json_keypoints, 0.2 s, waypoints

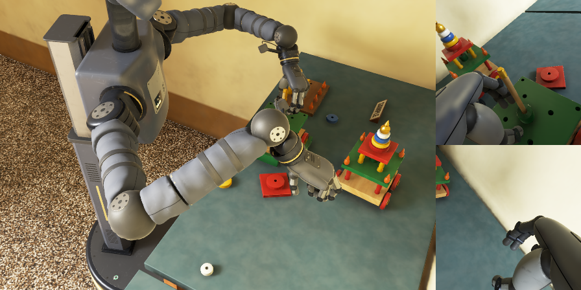R 559 -351 327, 0 0 -100, 100 0 0, 48, tips 15 16 124, 23 78 125, 6 79 125, -10 40 66, -21 39 59. L 502 123 165, -17 -23 -96, -66 75 -6, 35, tips 15 -22 124, 24 -72 125, 7 -72 126, -10 -40 66, -21 -39 60. Base. Camera 447 -990 1101, -10 69 -71, 99 15 0
{"right": {"points": [558.8, -351.4, 447.5, 524.9, -351.3, 327.5, 592.7, -351.3, 327.5], "thumb": [15.2, 15.6, 124.2], "index": [23.4, 78.3, 125.3], "middle": [6.0, 78.6, 124.9], "ring": [-9.7, 40.1, 66.4], "little": [-21.2, 39.2, 59.4]}, "left": {"points": [522.1, 150.6, 279.7, 483.4, 143.6, 163.0, 519.8, 102.2, 166.5], "thumb": [15.1, -21.7, 124.4], "index": [23.7, -71.6, 125.3], "middle": [6.8, -72.2, 125.8], "ring": [-9.9, -40.4, 66.2], "little": [-21.5, -39.2, 59.7]}, "base": [0.0, 0.0, 0.000]}

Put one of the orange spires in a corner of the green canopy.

{"right": {"points": [558.9, -350.5, 447.7, 524.9, -350.6, 327.7, 592.9, -350.6, 327.7], "thumb": [15.1, 16.4, 124.4], "index": [23.4, 78.3, 125.2], "middle": [6.0, 77.8, 125.4], "ring": [-9.8, 40.0, 66.5], "little": [-21.5, 39.2, 59.4]}, "left": {"points": [541.0, 190.7, 279.1, 507.3, 187.8, 160.6, 544.4, 146.0, 164.3], "thumb": [14.4, -21.5, 124.5], "index": [23.3, -72.0, 125.3], "middle": [6.7, -72.3, 125.8], "ring": [-9.9, -40.6, 65.9], "little": [-21.0, -39.0, 59.6]}, "base": [-0.1, 0.0, 0.000]}
